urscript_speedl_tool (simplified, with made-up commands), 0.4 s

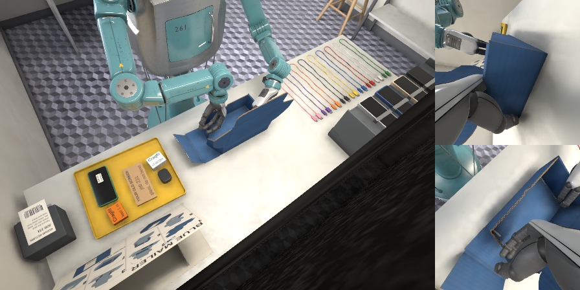R 1 810 534, -54 69 -49, 66 70 27, 15, tips 15 29 125, 20 54 123, 4 64 125. L 238 870 612, 22 79 -57, 80 19 57, 5, tips 15 -35 124, 21 -54 124, 5 -56 126. Base. Camera 890, 5 87 50, 100 -6 0

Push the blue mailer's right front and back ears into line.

right: speedl(in_tool([-0.002, 0.001, 0.001, 0.00, 0.00, 0.00]), a=5)
right: rq_move(178)
right: set_thumb([0.000, 0.000, 0.000])
right: set_index([0.005, 0.020, 0.000])
right: set_middle([0.000, 0.000, 0.000])
left: speedl(in_tool([0.000, 0.000, 0.000, 0.00, 0.00, 0.00]), a=5)
left: rq_move(255)
left: set_thumb([0.000, 0.000, 0.000])
left: set_index([0.000, 0.000, 0.000])
left: set_middle([0.000, 0.000, 0.000])
set_base([0.000, 0.000, 0.000])
